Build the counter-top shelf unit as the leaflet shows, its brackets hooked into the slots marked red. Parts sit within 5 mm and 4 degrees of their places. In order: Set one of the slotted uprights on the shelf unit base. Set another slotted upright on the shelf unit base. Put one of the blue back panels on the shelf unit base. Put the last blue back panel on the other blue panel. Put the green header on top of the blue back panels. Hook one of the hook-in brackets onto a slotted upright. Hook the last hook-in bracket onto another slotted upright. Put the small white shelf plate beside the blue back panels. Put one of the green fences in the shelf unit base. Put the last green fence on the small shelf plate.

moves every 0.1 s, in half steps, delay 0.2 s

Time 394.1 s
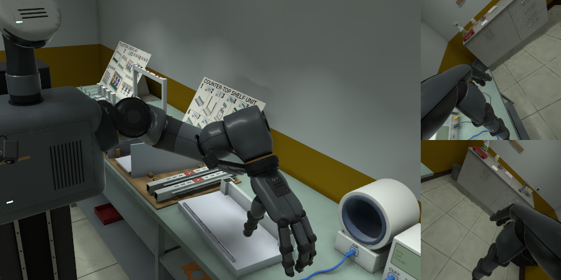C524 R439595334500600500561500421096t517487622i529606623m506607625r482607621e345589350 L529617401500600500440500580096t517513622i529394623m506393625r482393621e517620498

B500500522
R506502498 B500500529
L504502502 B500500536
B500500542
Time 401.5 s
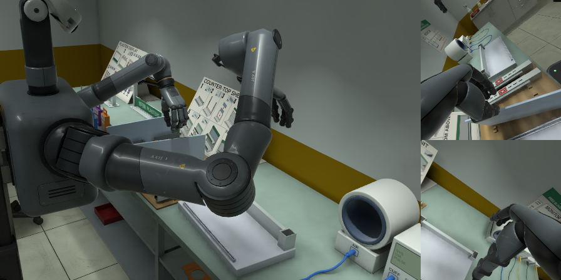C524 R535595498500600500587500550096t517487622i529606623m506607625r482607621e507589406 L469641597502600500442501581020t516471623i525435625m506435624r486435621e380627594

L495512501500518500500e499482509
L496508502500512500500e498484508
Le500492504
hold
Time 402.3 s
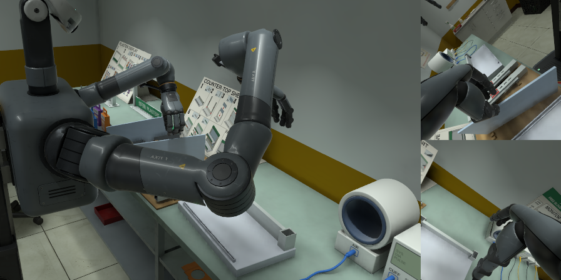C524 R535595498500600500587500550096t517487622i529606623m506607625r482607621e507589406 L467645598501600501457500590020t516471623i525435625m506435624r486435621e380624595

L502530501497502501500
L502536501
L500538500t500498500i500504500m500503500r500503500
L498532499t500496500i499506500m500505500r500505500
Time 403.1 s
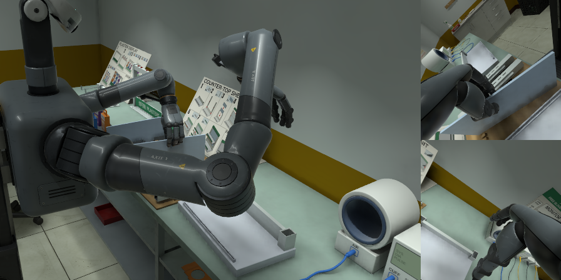C524 R535595498500600500587500550096t517487622i529606623m506607625r482607621e507589406 L468657598500600499458501591009t517467623i524442625m506441625r486442621e379628593

Lt500496500i500505500m500505500r501506500
Lt500494500i500504500m500505500
Lt501494498i500504498m500501499r500505500
Lt503480492i499511495m500504497r500504498
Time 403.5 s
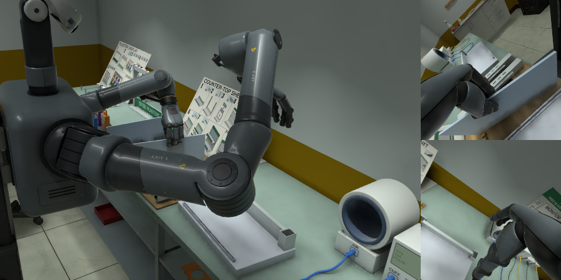C524 R535595498500600500587500550096t517487622i529606623m506607625r482607621e507589406 L468657598501600499458501591002t516465624i524447625m506446625r487447622e379628593

Lt505469484i499517491m500507495r501506497
Lt505466482i498519490m500508495r501507497
Lt505467483i498520490m500509496r500506497
hold
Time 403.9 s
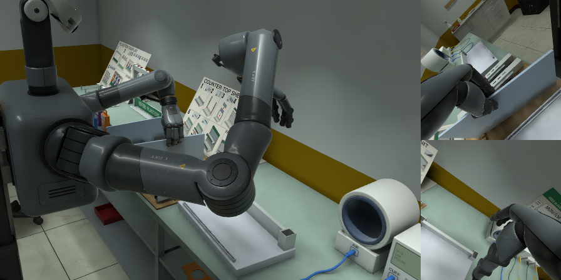C524 R535595498500600500587500550096t517487622i529606623m506607625r482607621e507589406 L468657598501600499458501591000t517463623i524447624m506447624r487448621e379628593

Lm500508496
hold
hold
hold
L500496500
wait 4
R495502504502498501500
R489506514506496506500
R482512527511496509500e501500503
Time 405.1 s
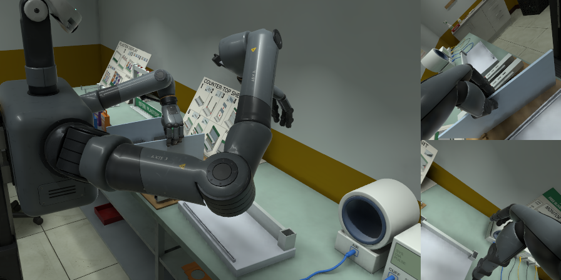C524 R534595499499600501586500551096t517487622i529606623m506607625r482607621e507589407 L468657598501600499458501591000t517463623i524447624m506447624r487448621e380628593

R474516536513494513500e502502504
R465518544518492517500e503508506
R456520555522492525500e505510508
R447520562527492530500e503512506
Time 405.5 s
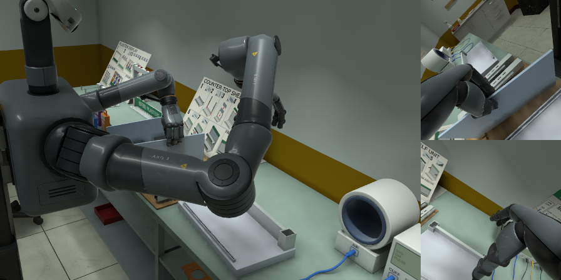C524 R529598506490599510584503555096t517487622i529606623m506607625r482607621e508590408 L468657598501600499458501591000t517463623i524447624m506447624r487448621e380628593

R437518567530492536500e503514506
R426514570532494544500e504518509
R421508572534498553500e504518514
R420498573536502561500e503520511
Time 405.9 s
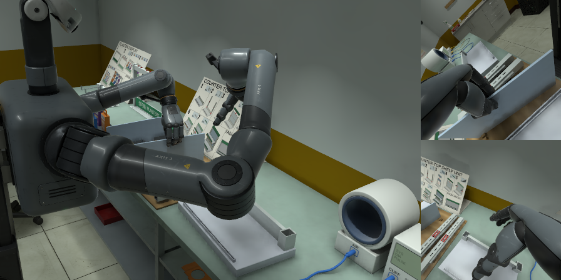C524 R512602524459586532578514561096t517487622i529606623m506607625r482607621e509593410 L468657598501600499458501591000t517463623i524447624m506447624r487448621e380628593

R419490571536506568500e502522508
R425480567535510579500e503526515 L498500499
R439470564532514587500e501528517
R456468562528520593500e501528514
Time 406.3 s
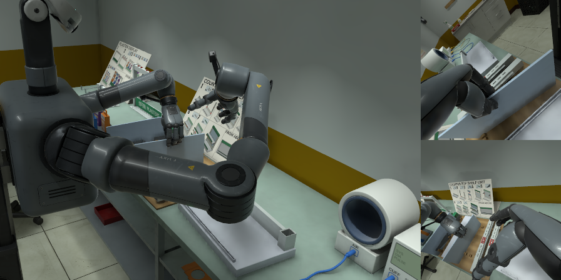C524 R494597540426542553567537564096t517487622i529606623m506607625r482607621e509598414 L468657598501600499458501591000t517463623i524447624m506447624r487448621e380628593

R479470559522528601500e500528512
R505478559518534608500e500528516
R530494555511540611500e498532515
R556522551505544614500e497532517 Lm500507497
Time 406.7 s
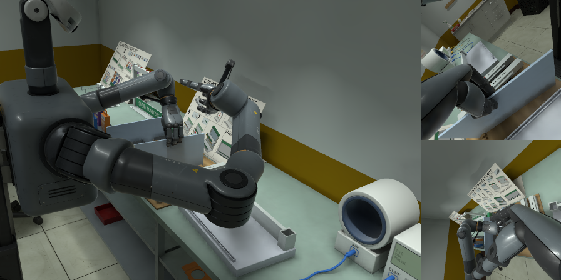C524 R492590554434475571539569561096t517487622i529606623m506607625r482607621e510603417 L468657598501600499458501591000t517463623i524447624m506447624r487448621e379628593

R576554545499550616500e497530517
R588594536490556615500
R590634521481562614500
R584666503477568610500
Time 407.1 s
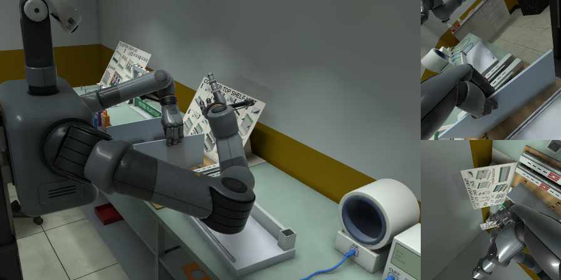C524 R511604564502447585492585553096t517487622i529606623m506607625r482607621e509611421 L468657598501600499458501591000t517463623i524447624m506447624r487448621e379628593

R574672488477572602500e495526525
R567634484482574594500e495524536
R560576489489574586500e498516550
R545542494493574579500
